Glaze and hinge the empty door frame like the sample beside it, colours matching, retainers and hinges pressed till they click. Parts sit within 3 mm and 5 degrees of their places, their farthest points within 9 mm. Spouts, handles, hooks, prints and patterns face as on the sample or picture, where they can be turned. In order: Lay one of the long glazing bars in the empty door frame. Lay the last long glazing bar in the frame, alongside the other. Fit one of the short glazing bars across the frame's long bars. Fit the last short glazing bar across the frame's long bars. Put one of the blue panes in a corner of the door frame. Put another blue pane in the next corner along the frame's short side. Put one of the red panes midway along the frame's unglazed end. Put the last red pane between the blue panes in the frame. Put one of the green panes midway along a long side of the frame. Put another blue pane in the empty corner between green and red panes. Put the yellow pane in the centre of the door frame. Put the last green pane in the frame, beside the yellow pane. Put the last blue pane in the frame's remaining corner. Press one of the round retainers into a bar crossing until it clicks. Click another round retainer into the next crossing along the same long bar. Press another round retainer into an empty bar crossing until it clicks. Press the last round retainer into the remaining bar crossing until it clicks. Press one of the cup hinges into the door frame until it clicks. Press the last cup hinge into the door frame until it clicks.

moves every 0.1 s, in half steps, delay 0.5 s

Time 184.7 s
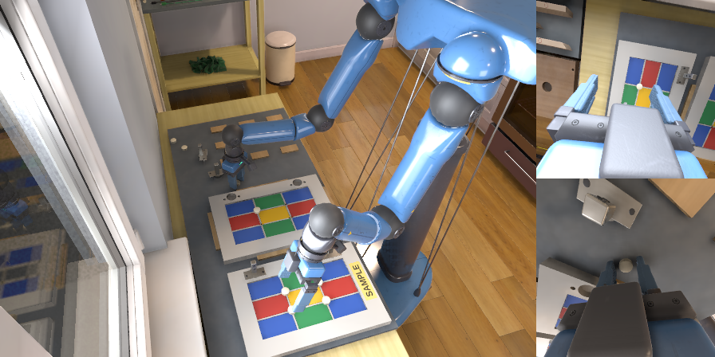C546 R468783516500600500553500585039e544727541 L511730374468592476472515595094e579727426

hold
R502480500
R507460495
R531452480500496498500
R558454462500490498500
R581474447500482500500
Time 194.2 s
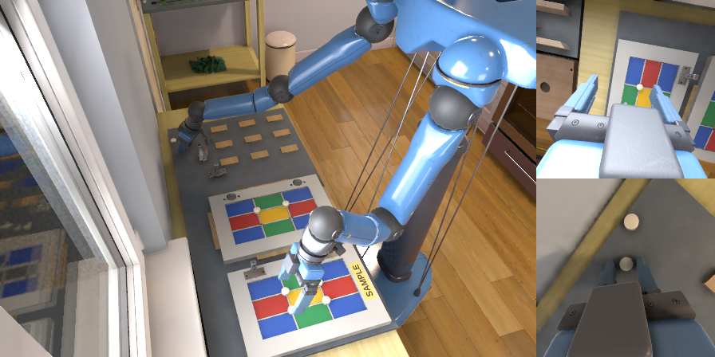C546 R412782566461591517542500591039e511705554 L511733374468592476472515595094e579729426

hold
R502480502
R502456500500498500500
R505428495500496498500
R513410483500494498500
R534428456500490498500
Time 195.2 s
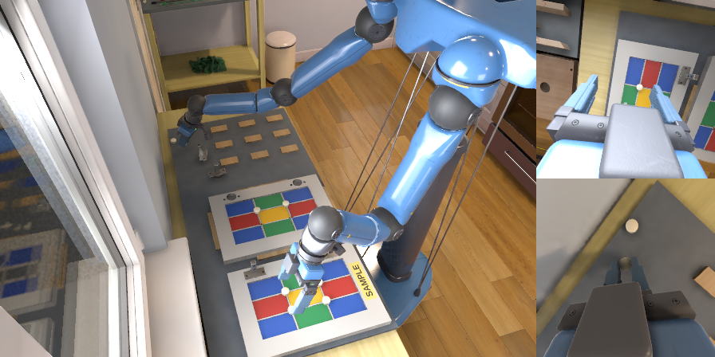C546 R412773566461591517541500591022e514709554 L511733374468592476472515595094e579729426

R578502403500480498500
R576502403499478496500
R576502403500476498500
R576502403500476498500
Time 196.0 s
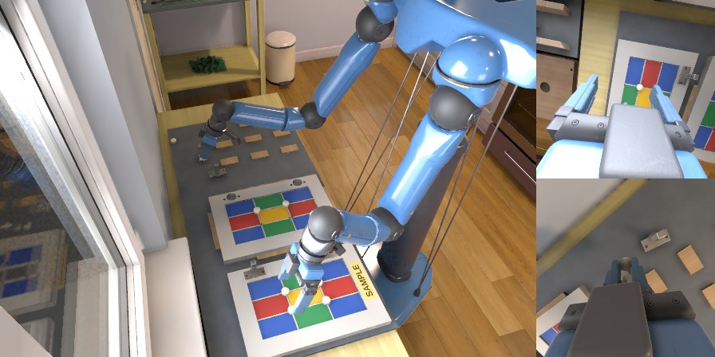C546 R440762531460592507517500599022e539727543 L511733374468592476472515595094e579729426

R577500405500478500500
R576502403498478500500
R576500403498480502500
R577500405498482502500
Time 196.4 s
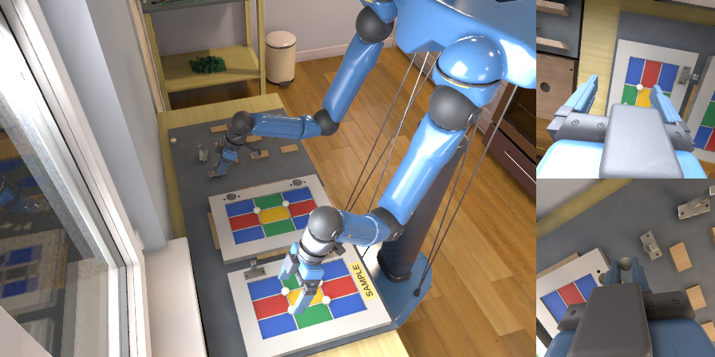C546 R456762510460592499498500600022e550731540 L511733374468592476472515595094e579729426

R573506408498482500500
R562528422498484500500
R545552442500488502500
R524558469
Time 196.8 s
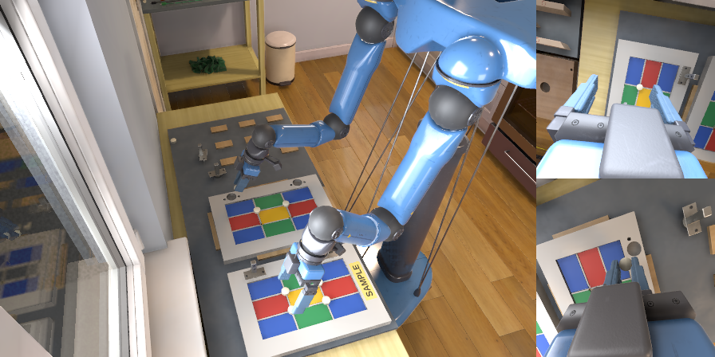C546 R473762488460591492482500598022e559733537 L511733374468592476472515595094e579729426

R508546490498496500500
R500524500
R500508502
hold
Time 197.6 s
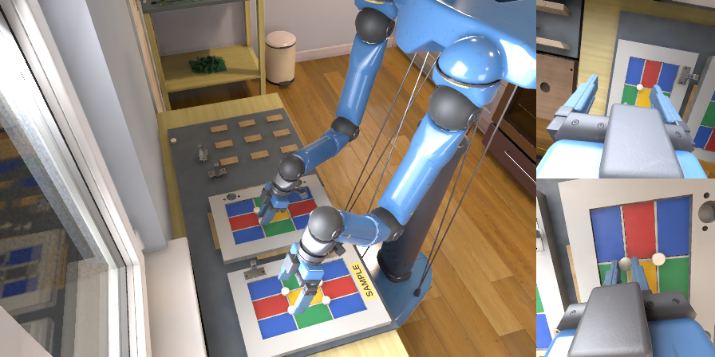C546 R492774465460590485466500594022e566734535 L511733374468592476472515595094e579729426

R496514499502502498500
R496516499
R498514500500500500500
R500514500
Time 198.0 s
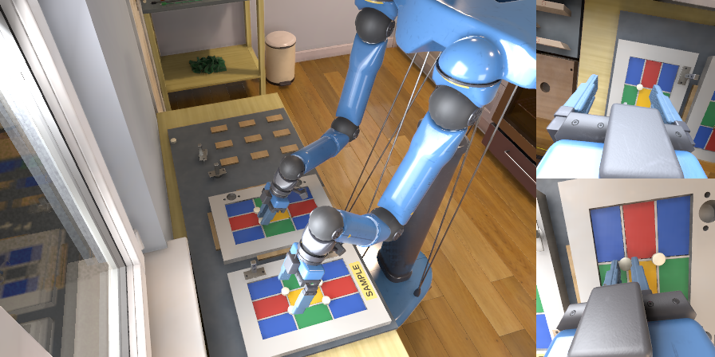C546 R492774465460590485466500594022e566734535 L511733374468592476472515595094e579729426

R500518502
R500522502
R500528502
hold
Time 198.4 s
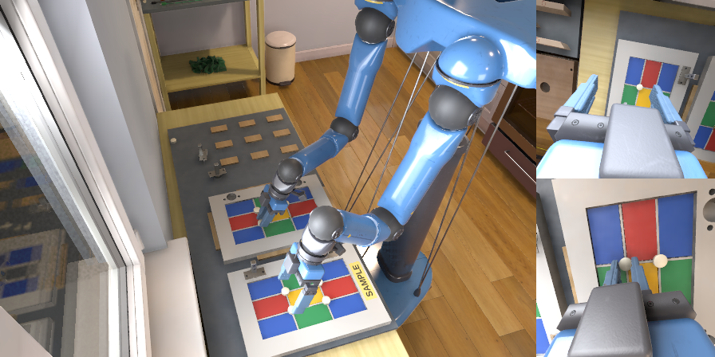C546 R492777465461591486467500594022e565734534 L511733374468592476472515595094e579729426

hold
R500516502
R500508502
R500506502
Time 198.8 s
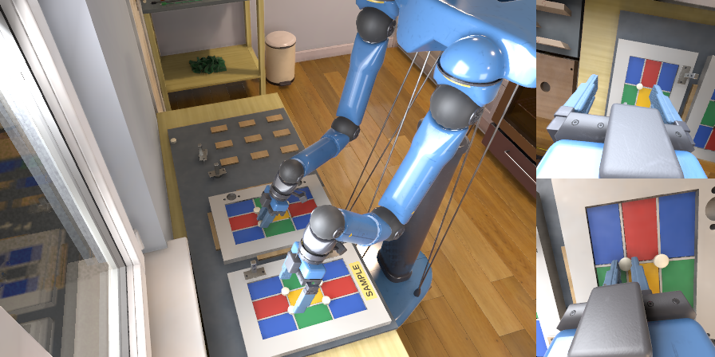C546 R492778465459590485467500594022e566734535 L512732375468592476472515595094e579729426

hold
hold
hold
R500502500502500498510
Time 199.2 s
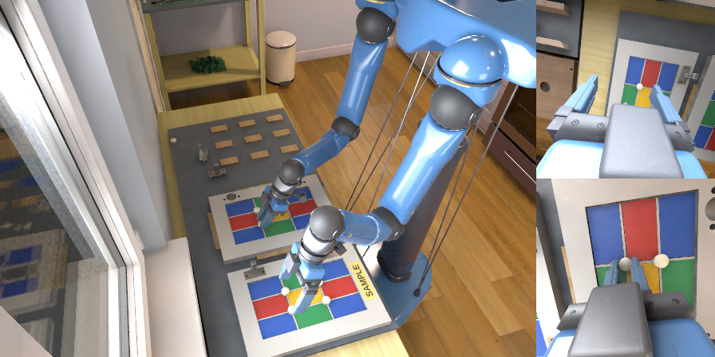C546 R492778465459590485467500594022e566734535 L511733374468592476472515595094e579729426

R500500500
R500500500500500500500
hold
hold
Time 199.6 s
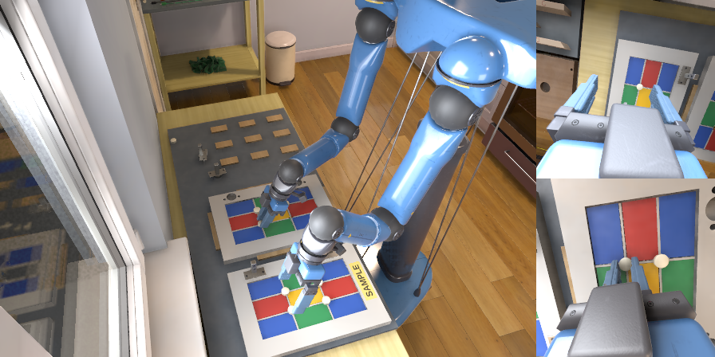C546 R492778465460590485467500594022e565734535 L511733374468592476472515595094e579729426

hold
hold
hold
R497482505 L500488500496500503500
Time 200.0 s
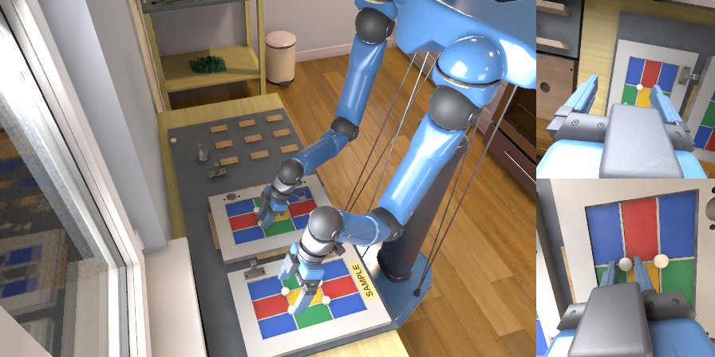C546 R492778465460591485467500594032e565734535 L511733374468592476472515595094e579729426

R491462514500500500506 L500478500495500505500
R467452541500504500500 L502472500495500505500
R444454568500506500500 L502472498495500507500
R431464585500508498500 L500484500497500505500
R427474594502510498500
R426480597502512500500 L500500500
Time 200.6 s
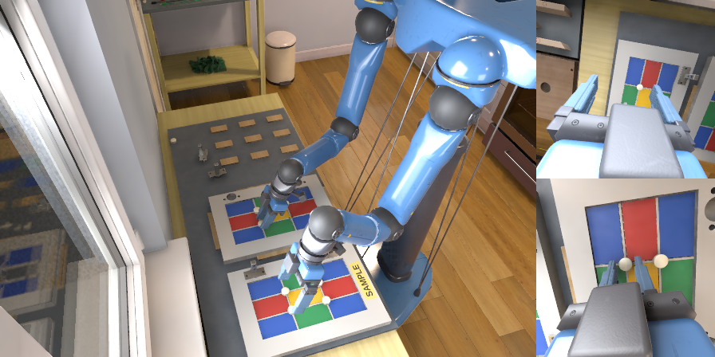C546 R491776465460591486467500594032e565734534 L511732374467591475472516595094e579729426

R425480595502512500500
R425478595500512500500
R425478595500514500500
R425478595502516502500
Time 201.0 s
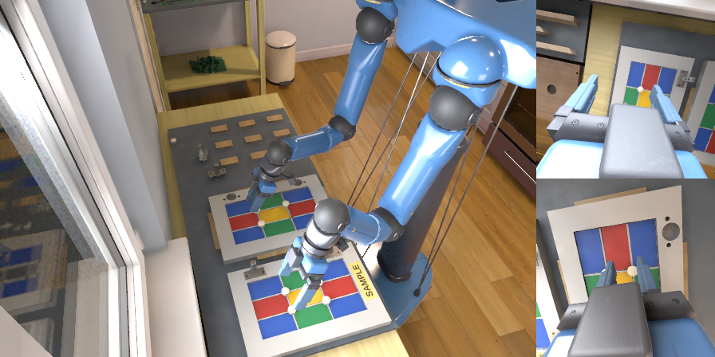C546 R481767478460591487470501595038e562734537 L511727374463589472471517594094e579729425

R425480595502516502500
R426480597500514500500
R426478597500514500500
R427478594502516500500
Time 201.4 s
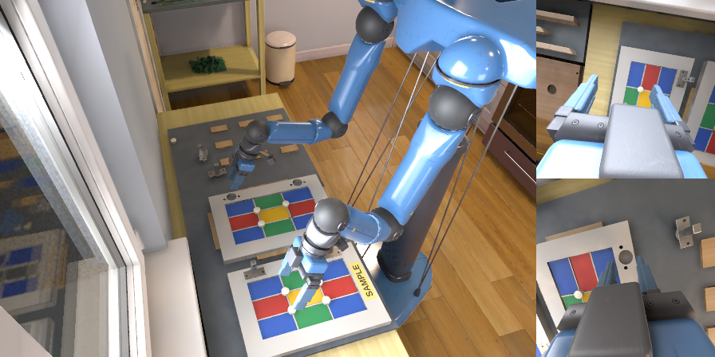C546 R464762499460591491479501598038e556733540 L511727374463589472471517594094e579729425

R427478594502516502500
R425478595500514502500
R425478595500512502500
R427478594500512502500
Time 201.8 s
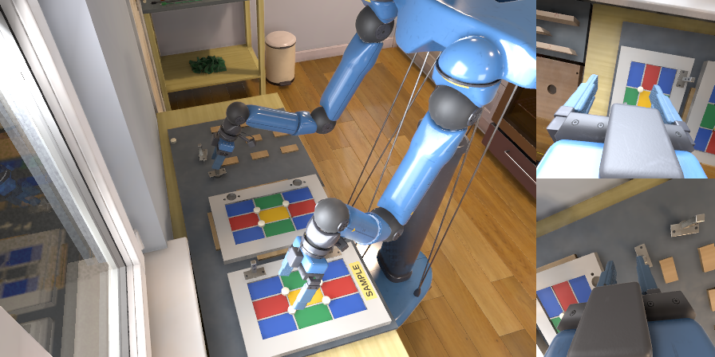C546 R448758520459591495490501599038e545729543 L511727374463589472471517594094e579729425

R427478594500512502500
R425478595500512502500
R427478592500510502500
R440482575500506502500
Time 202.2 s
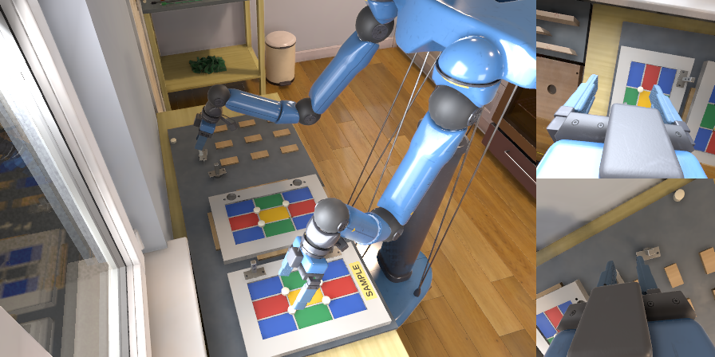C546 R431753542459591500501500600038e531723548 L511727374463589472471517594094e579729425

R455484558500504500500
R472490534502504500500
R487494515
R495498505500500502500
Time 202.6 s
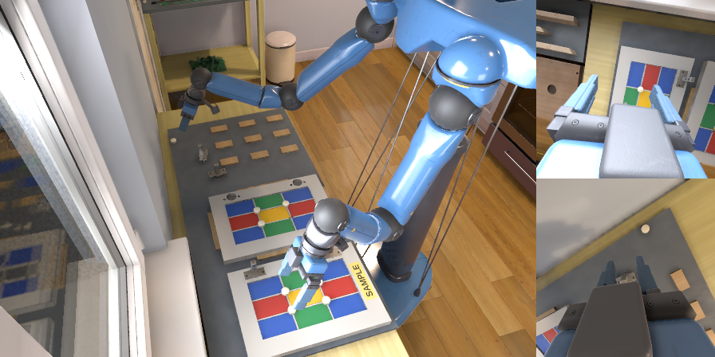C546 R414749563459591504510500599038e517712556 L511727374463589472471518594094e579729425

hold
hold
hold
R502504500 L500502500
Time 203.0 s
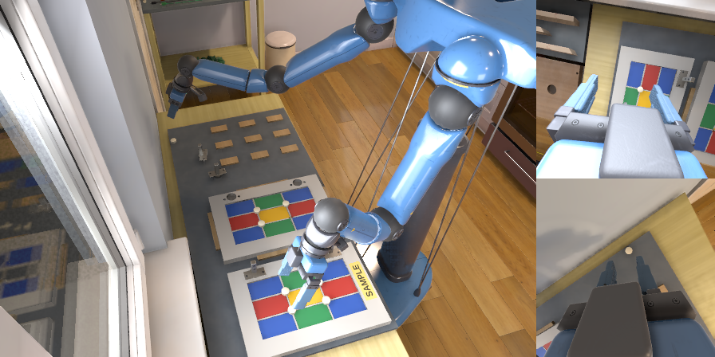C546 R404746576459591506514500599038e507700562 L511727374464589472471518594094e579729426

R502514500e500514500 L500514500e500514502
R500528500e500530500 L500530500e500532500
R500542500e500540500 L500542500e500542502
R500550500e500542500 L500550500e505544505
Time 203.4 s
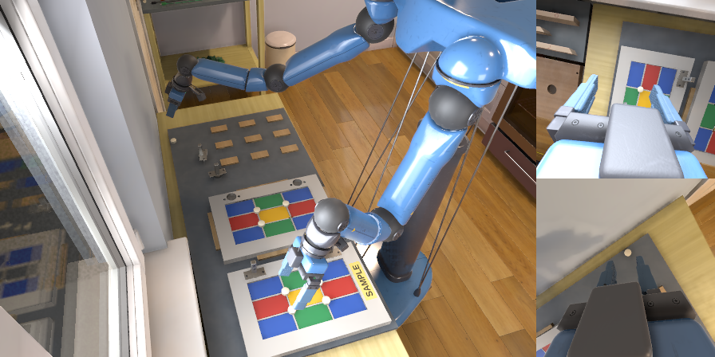C546 R403745577458591506514500599038e507699562 L511727374464589472471518594094e579729425

R500546500e500540500 L500546500e505542503
R500540500e500540500 L500540500e500540502
R500536500e500538500 L500536500e500540500
R500536500e500538500 L502534500e498538500
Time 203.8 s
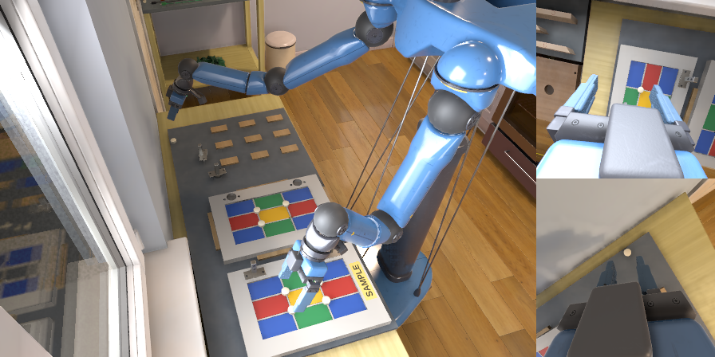C546 R403749577458591506514500599038e507702562 L511730374464589472471518594094e579732426

R500534500e500538500 L500534500e498538500
R500538500e500540500 L500538500e500540500
R500538500e500540500 L500538500e498540500
R500528500e498538500 L500528500e495538497
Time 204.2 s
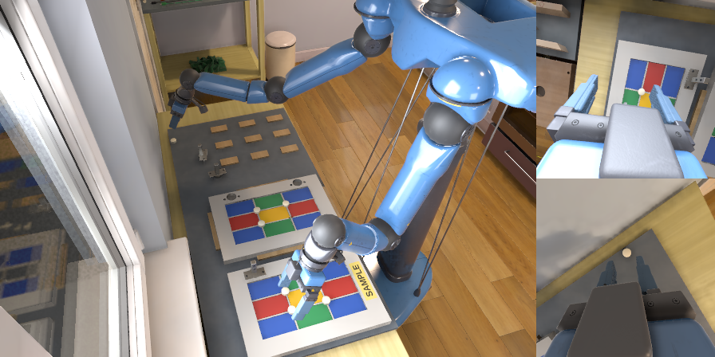C546 R403761577458591506514500599038e507712562 L511742374464589472471518594094e580742426

R500512500e498524500 L500512500e493522495
hold
R502498500
hold
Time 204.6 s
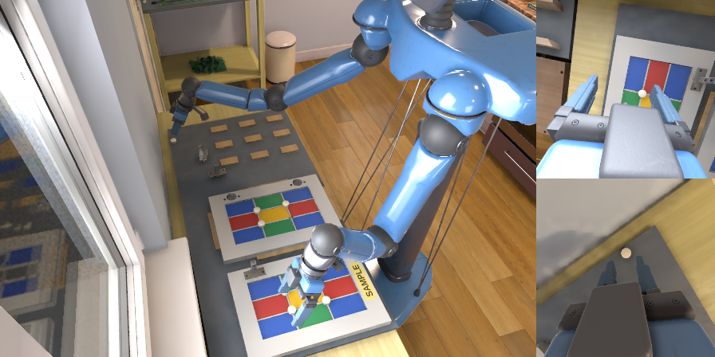C546 R403769577458591506514500599038e507720562 L511750374464589472471518594094e580750426

hold
R492512502
R484526503
R480538504
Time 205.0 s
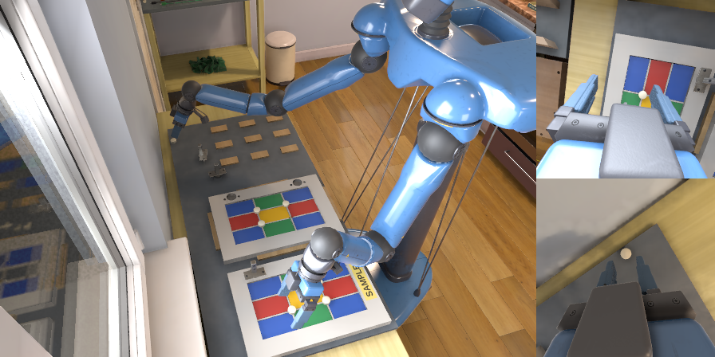C546 R403772577458591506514500599038e507725562 L511753374463589472471518594094e578755425

R480542504
R488534502
R494520501
R498510500
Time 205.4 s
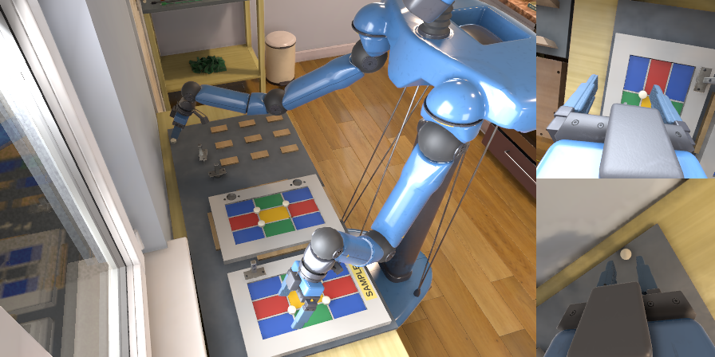C546 R403773577458591506514500599038e506725562 L511753374463589472471518594094e579755425

hold
hold
R500500500500500500462
hold
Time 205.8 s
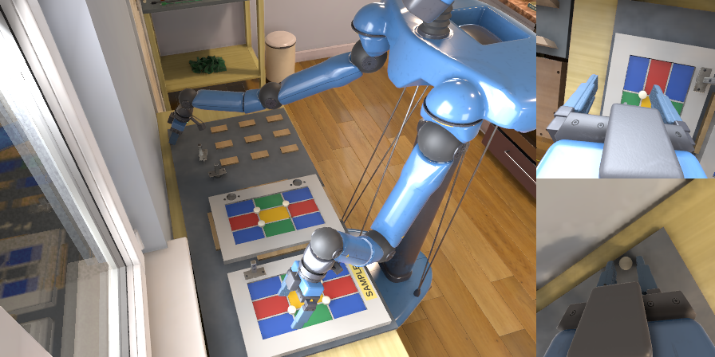C546 R399782578458591506514500599038e502718563 L511753374464589472471518594094e579755425

hold
hold
hold
hold
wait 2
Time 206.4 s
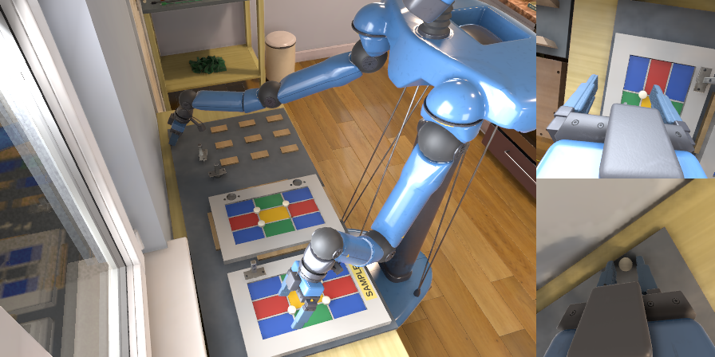C546 R399782578458591506514500599038e501717563 L511753374464589472471518594094e579755425

R500480500
R502456498
R507426495500498500500
R517408484500494498500
R542426463500492498500
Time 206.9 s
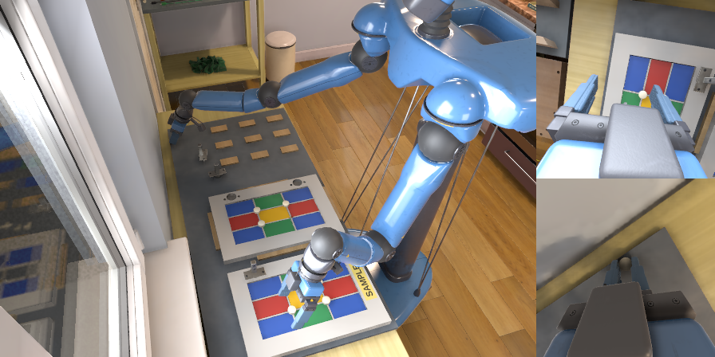C546 R399782578458591506514500599022e501717563 L511753374464589472471518594094e579755425

R568460441500492498500
R583486426500492498500
R590496419500490498500
R593500416500488498500
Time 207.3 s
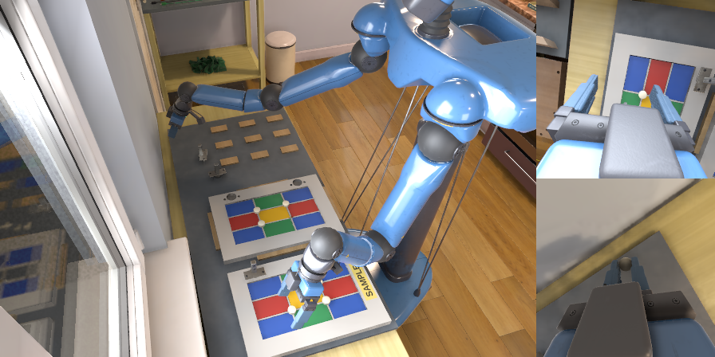C546 R399770577458591506513500599022e503720563 L511753374464589472471518594094e579755425

R593502416500486498500
R593502416500486498500
R593502416500486498500
R593502416500484498500
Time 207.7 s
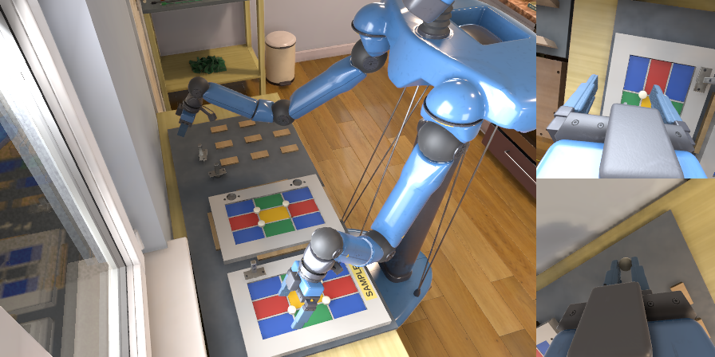C546 R414762564458591503507500600022e512733558 L511753374464589472471518594094e579755425

R593502416500484498500
R593502416500484498500
R593502416500484498500
R591500416500484498500
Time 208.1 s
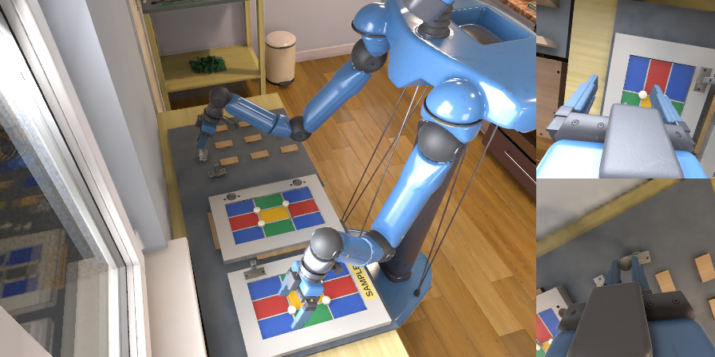C546 R435762545459591499497500600022e527746550 L511753374464589472471518594094e579755425

R591500416498484500500
R593502416498484500500
R593502414498484502500
R593500414496486503500
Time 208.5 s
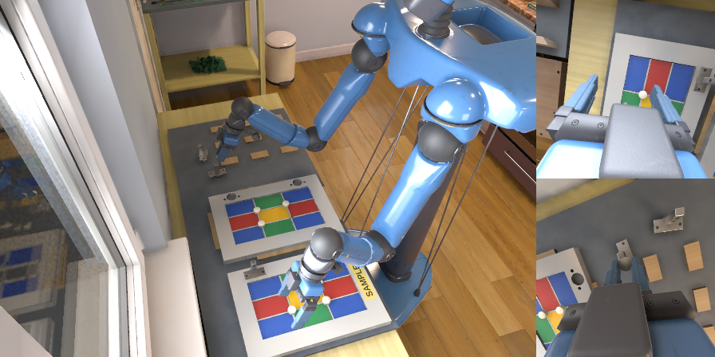C546 R455762527459591494485500599022e541754545 L511753374464589472471518594094e579755425

R593500416496486503500
R591500416496486503500
R591500414496486503500
R593502414498486500500
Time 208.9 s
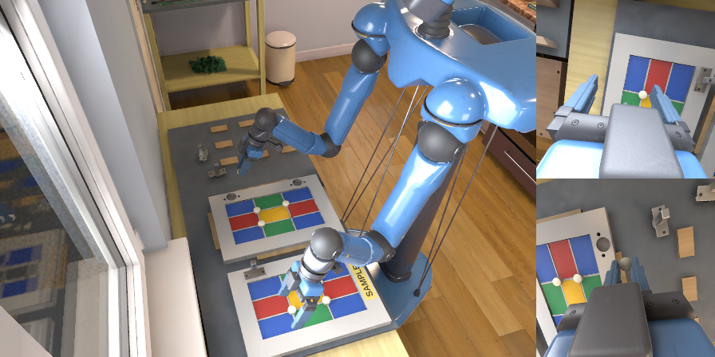C546 R475762509460591489473500596022e554759541 L511753374464589472471518594094e579755425

R591504416498488500500
R580526429500490498500
R562552445503492495500
R536560468503496495500
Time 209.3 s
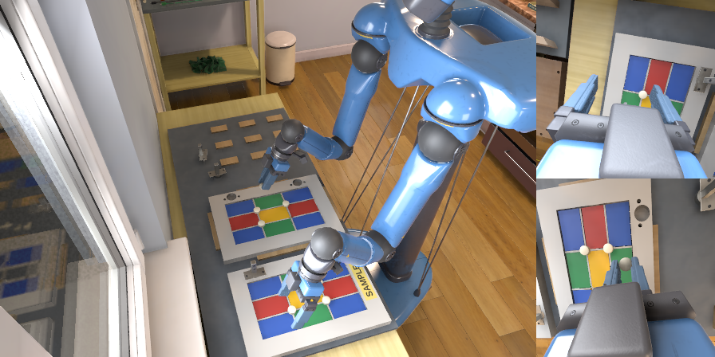C546 R496762491458589483464501593022e565761540 L511753374464589472471518594094e579755425

R514552489503498495500
R504530499
R500510500
hold
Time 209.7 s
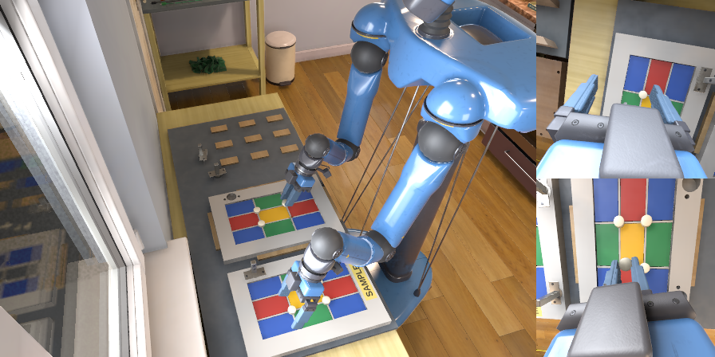C546 R514765474460589480456501590022e571762539 L511753374464589472471518594094e579755426

hold
R500506500
R500514500
R500516502
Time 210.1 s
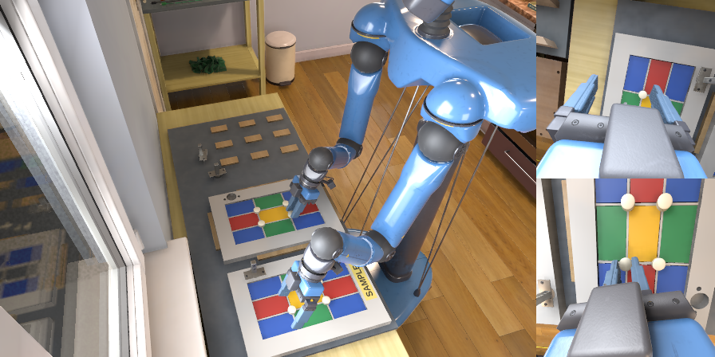C546 R517774472463591481455500589022e574762542 L511753374464589472471518594094e579755425

R500514500
R500514500
R500516500
R500522500
R500528500
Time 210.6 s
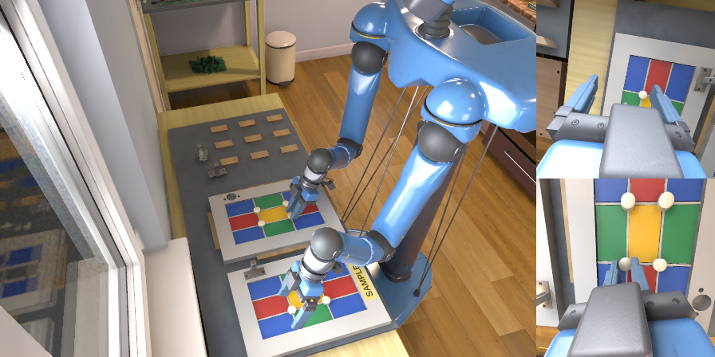C546 R517776472463591481455500589022e574763542 L511753374464589472471518594094e579755425

L498502498
R500526500
R500516500
R500508500
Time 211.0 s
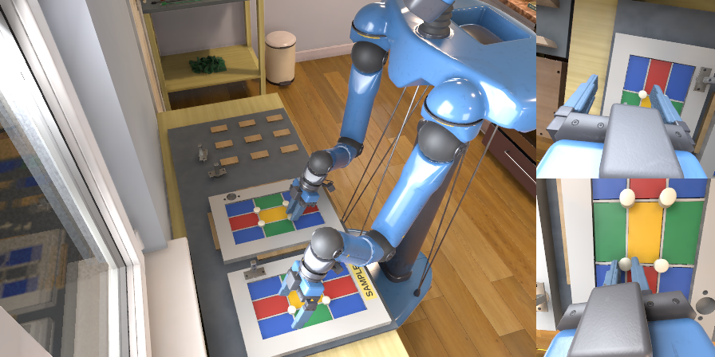C546 R517778472462590480455500589022e575763544 L511753374463589472471518594094e579755426

R500506500
hold
hold
hold
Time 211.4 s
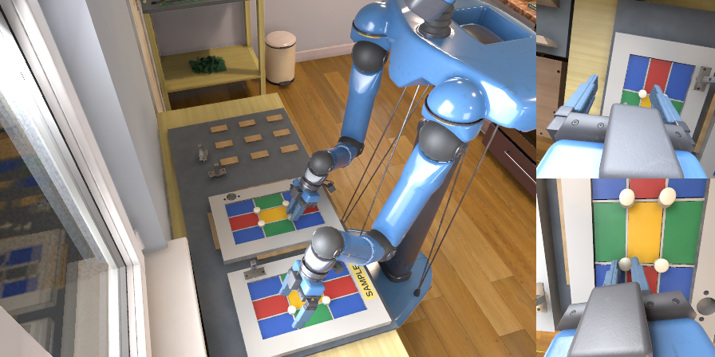C546 R517778472461590480455500589022e575763544 L512753374463589472471518594094e579755426

R500502500502498498510
hold
R500500500
R502500500500500500500
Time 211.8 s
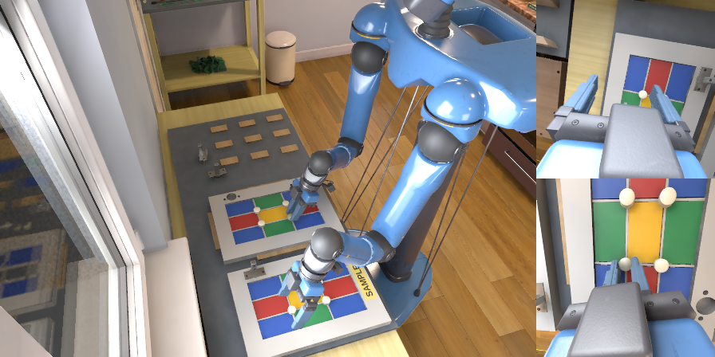C546 R517778472462590481455500589022e575763544 L511753374464589472471518594094e579755425

hold
R500500500
hold
hold
